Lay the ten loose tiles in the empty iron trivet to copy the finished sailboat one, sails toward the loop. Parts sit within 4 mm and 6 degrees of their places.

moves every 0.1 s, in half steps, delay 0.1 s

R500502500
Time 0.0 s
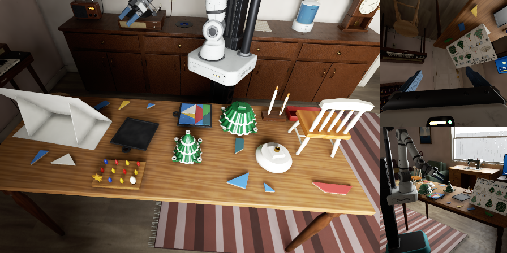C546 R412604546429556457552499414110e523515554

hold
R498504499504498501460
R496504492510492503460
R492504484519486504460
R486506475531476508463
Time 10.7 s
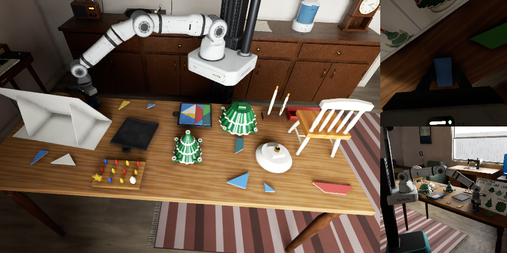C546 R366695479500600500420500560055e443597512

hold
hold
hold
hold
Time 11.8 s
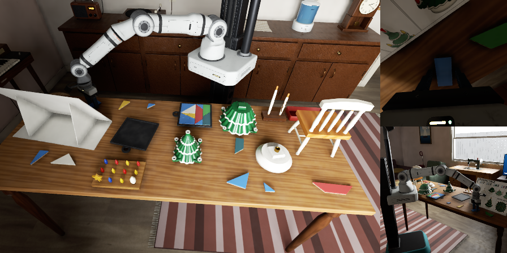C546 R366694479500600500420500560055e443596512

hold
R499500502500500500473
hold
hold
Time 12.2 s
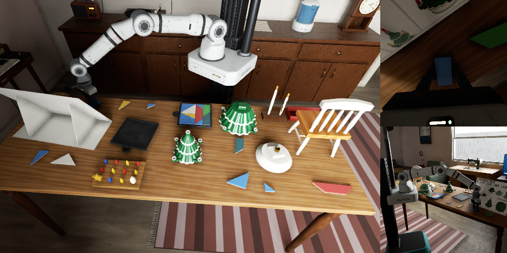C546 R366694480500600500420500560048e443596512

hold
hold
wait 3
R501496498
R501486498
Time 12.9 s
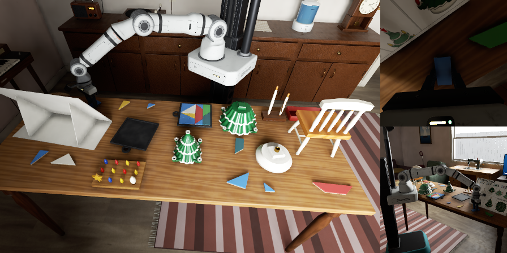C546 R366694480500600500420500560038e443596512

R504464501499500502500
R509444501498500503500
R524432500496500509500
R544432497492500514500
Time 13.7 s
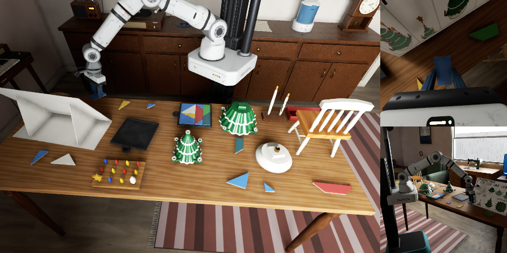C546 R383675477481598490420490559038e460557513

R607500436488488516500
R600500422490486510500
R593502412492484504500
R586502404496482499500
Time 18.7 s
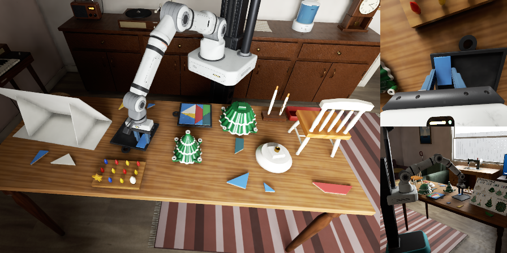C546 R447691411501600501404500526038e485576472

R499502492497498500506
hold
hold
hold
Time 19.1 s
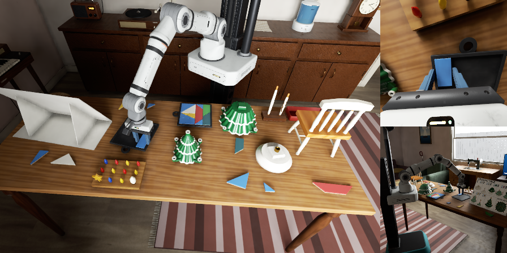C546 R446691410501600500403501526044e485577472

hold
hold
R500496500
R500486500
R504462501499500502500
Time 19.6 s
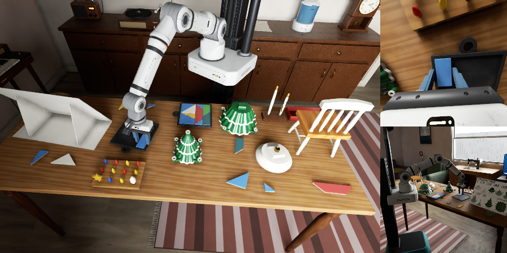C546 R446690410501600500403501526044e485576472

R512440501496500502511
R528414498491502506500
R548400495484502508500
R575396492477500511500
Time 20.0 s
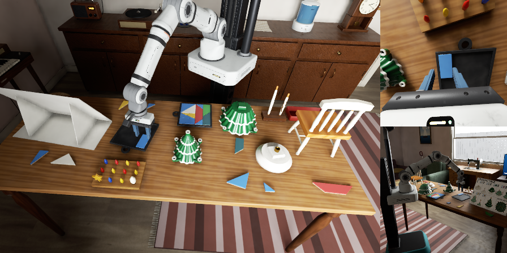C546 R450675409497600495404499526049e492560478

R596402493475500511500
R613422493474500509500
R625444494474500506500
R630470494477500501500
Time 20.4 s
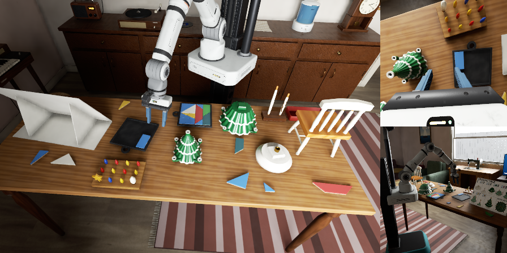C546 R472656408490597476404497527055e508540488

R631488496482498497500
R631500496489496495500
R632502498496496492500
R633502500501496491500
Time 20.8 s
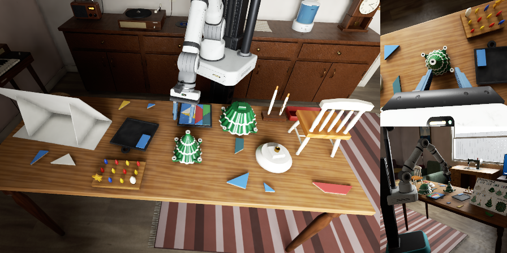C546 R500653407492593465403501526055e522534491

R633506500507496490500
R634518502514494490500
R633534504520494492500
R630562504526496494500
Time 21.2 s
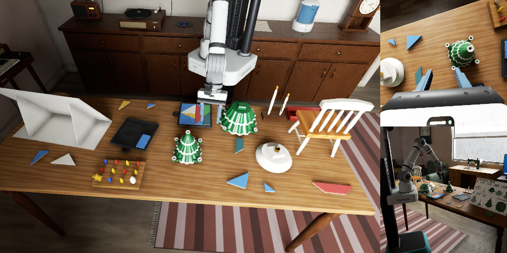C546 R528655407498596471403505523055e533536488

R621586506530496497500
R606606507528496498500
R586610507527496500500
R558598505519498501500
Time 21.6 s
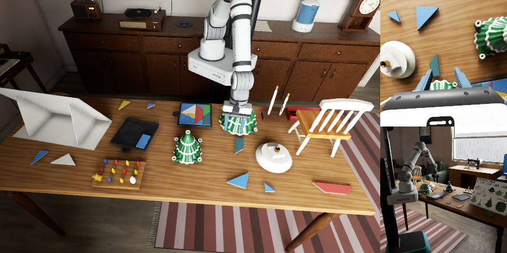C546 R553674408500600491402502521055e546551474

R535578503512500501500
R516548502506500499500
R506524502
R500510500
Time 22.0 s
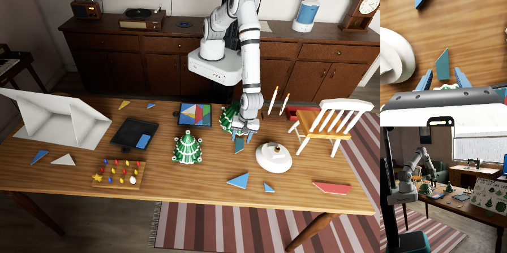C546 R560688408500600500402500521055e549560468

hold
R500502500
hold
hold
hold
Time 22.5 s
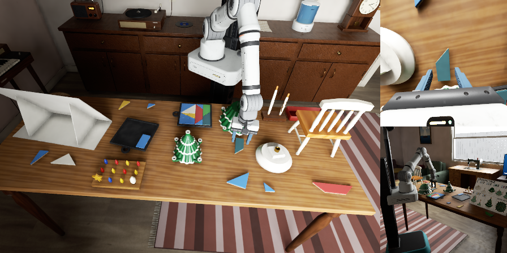C546 R560688409500600499402500521055e549560468

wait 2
R500504500
R501508498
R501516496
R501522496
R500524497
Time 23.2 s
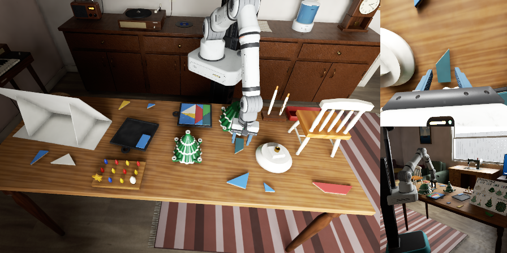C546 R560691408500600500402500521055e549562467

R501524498
R501518498
R500512500
hold
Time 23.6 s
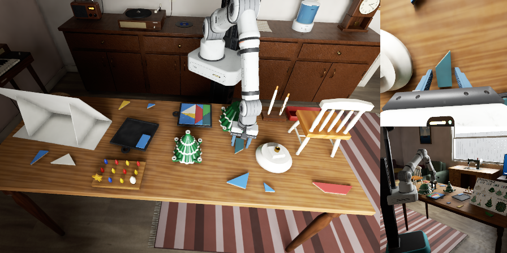C546 R560694408500600499402500521055e550565465

hold
R500502500500500500473
hold
hold
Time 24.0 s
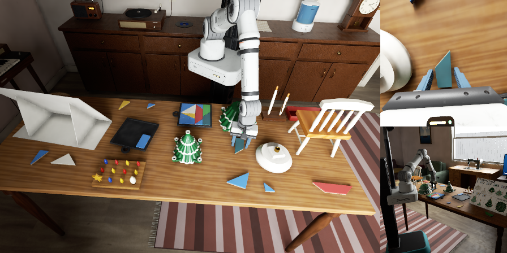C546 R560694408500600499402500521043e550565465

hold
hold
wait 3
R500496500
R500488500
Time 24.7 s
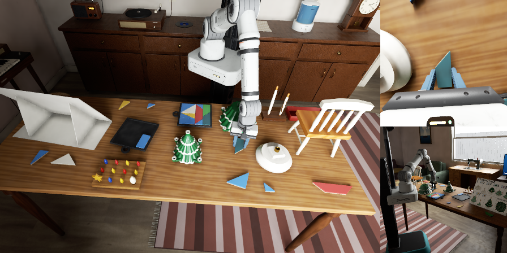C546 R560694408500600500402500521038e550565465

R497468500500502500500
R492448501497504500500
R478430504493508500500
R460426508491516499500
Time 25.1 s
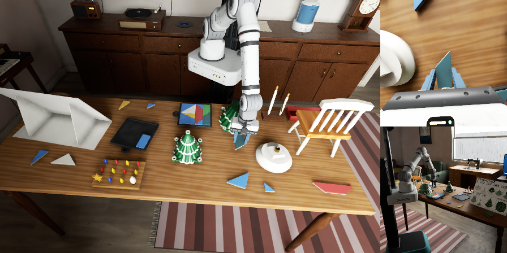C546 R558684408500600497403501524038e548557470

R435438512487526498500
R414458517483534496500
R398478523481540496500
R387492524481546496500
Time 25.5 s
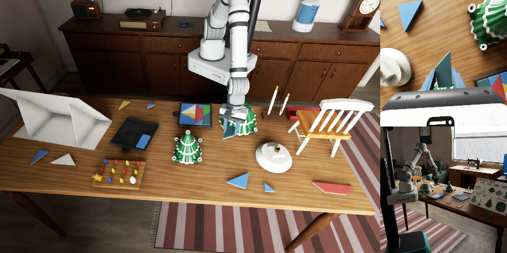C546 R540674412501599485411508545038e537545479

R381500525482548497500
R380500527485550497500
R380500530491550496500
R380502530493550495500
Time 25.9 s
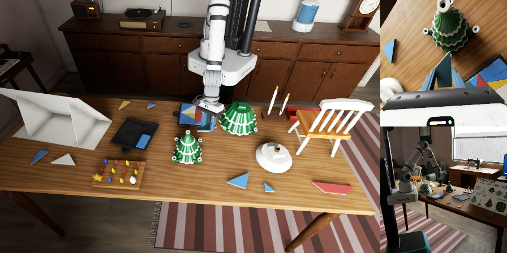C546 R515673418497597475434517573038e524541483

R379502529496550495500
R379502531499550494500
R379502531502550494500
R381504533507550493500
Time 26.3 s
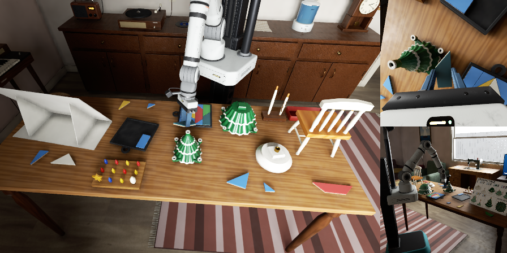C546 R489673424492597476465520592038e511541487

R380504534511550491500
R381504535514550490500
R387508534515546489500
R396518531517544487500
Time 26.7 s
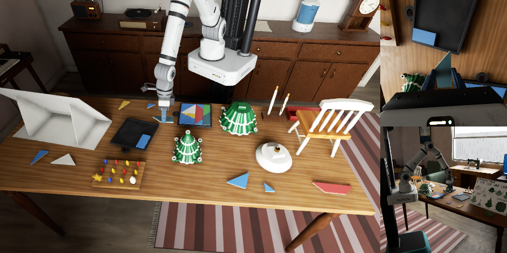C546 R464674432493599488502512599038e497545488

R411534528515538489500
R429550523514528490500
R452554515511518495500
R473550507507512497500
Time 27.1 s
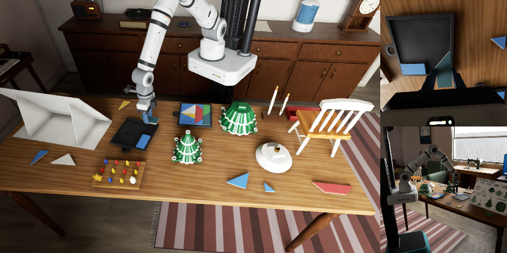C546 R448683437499600499524501597038e485555486

R490534503
R498520503
R499508502500500500500
hold
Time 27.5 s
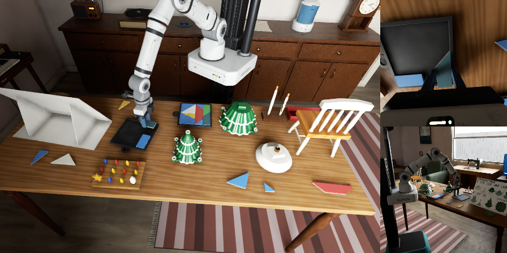C546 R447688437500600500527500596038e483559484

hold
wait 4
R501502498
R500504497
R498504496
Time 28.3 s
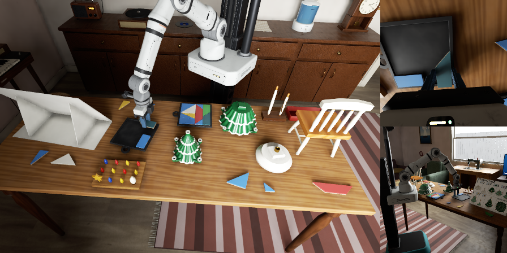C546 R447688437500600500527500596038e483560484

R498504499
R500506500
R500510500
R500510500
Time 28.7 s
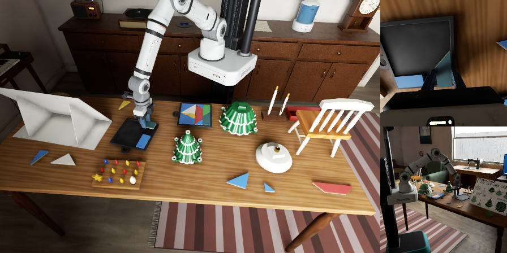C546 R447689436500600501527500596038e483561483

R500510500
R502508501
R503506502
R505504503
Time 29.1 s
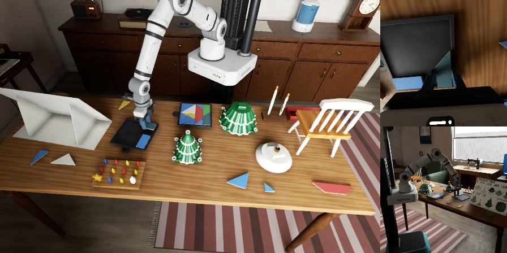C546 R447690436500600501527500596038e483561483

R506502502
R504502501
R500502500
R502502501
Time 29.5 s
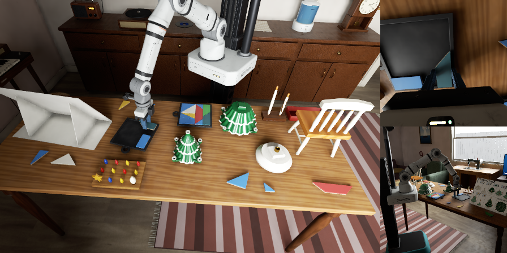C546 R447691437499600500527500596038e483561483

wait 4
R503502500
R504504501500500500510
R503504500500500500506
hold
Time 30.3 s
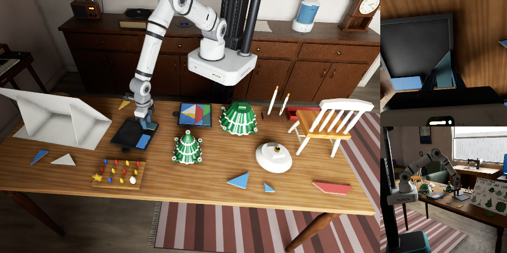C546 R447691437499600500527500596038e483561483

hold
hold
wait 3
R502500501
R502494501
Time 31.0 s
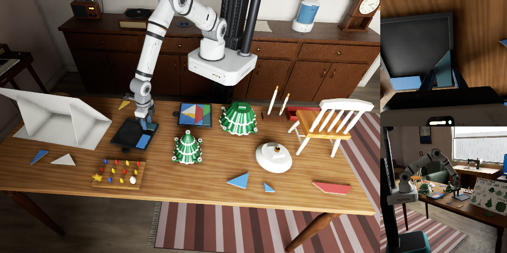C546 R448691437500600500527500596044e483561483

R499480502
R499470504498498499500
R500464514498490499500
R500464527500484500500
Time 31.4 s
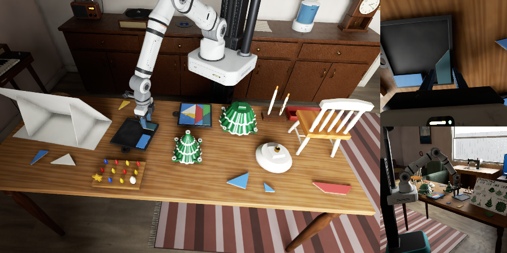C546 R448686438500600500525500597044e484557486

R499474543500474500500
R497486559501464498500
R496496574501454498500
R496500581500448500500
